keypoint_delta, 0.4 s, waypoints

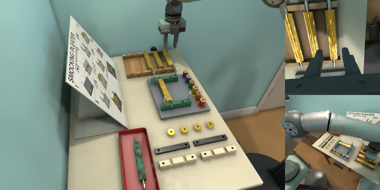R 125 504 833, 0 100 0, 98 0 20, 35. Camera 612, -1 71 71, 100 1 0

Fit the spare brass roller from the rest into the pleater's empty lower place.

R500576500500501500500501500
